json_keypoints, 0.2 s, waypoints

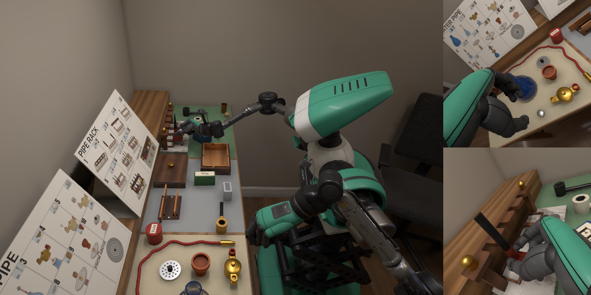R 660 -369 94, 89 7 -46, 8 -100 0, 4, tips 15 32 124, 16 58 125, 7 45 63, -10 43 56, -22 42 51. L 374 360 262, 0 0 -100, -100 -1 0, 31, tips 15 -24 124, 23 -70 125, 6 -70 125, -10 -41 66, -21 -39 59. Base. Camera 533 805 867, -6 -80 -59, -100 4 5
{"right": {"points": [553.9, -377.8, 148.6, 659.3, -357.0, 93.8, 661.2, -381.1, 93.7], "thumb": [15.0, 32.4, 124.0], "index": [15.8, 57.8, 125.5], "middle": [6.5, 45.3, 62.8], "ring": [-9.9, 43.3, 55.6], "little": [-22.0, 42.3, 50.6]}, "left": {"points": [374.4, 360.2, 382.2, 348.5, 360.0, 262.3, 399.2, 360.4, 262.1], "thumb": [14.8, -24.0, 124.2], "index": [23.5, -69.6, 125.4], "middle": [6.2, -69.8, 125.4], "ring": [-9.8, -40.5, 66.1], "little": [-21.4, -39.2, 59.4]}, "base": [0.0, 0.0, 0.000]}

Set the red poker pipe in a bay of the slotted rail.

{"right": {"points": [554.8, -378.2, 145.2, 660.3, -359.6, 90.3, 661.9, -379.6, 90.2], "thumb": [16.1, 45.2, 119.7], "index": [17.6, 45.6, 120.2], "middle": [6.5, 45.3, 62.7], "ring": [-10.1, 42.7, 55.8], "little": [-21.6, 42.3, 50.5]}, "left": {"points": [374.1, 360.3, 382.3, 348.2, 360.1, 262.4, 398.9, 360.5, 262.2], "thumb": [14.7, -24.0, 124.2], "index": [23.5, -69.3, 125.3], "ring": [-9.8, -40.5, 66.2], "little": [-21.4, -39.5, 59.6]}}
